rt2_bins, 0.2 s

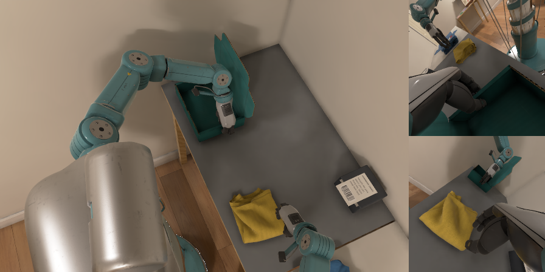R 477 -67 88, 0 0 -100, 17 98 0, 34, tips 15 22 124, 21 71 125, 4 71 125. L 458 339 49, 0 10 -100, -1 100 10, 9, tips 15 -34 125, 21 -58 125, 4 -57 126. Base. Camera 149 -199 1254, 17 40 -90, 92 -40 0

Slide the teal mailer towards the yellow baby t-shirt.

0 128 128 128 128 128 128 164 128 128 128 128 128 128 128 128 128 128 128 128 128 128 128 233 128 131 128 128 130 128 128 128 128 128 128 128
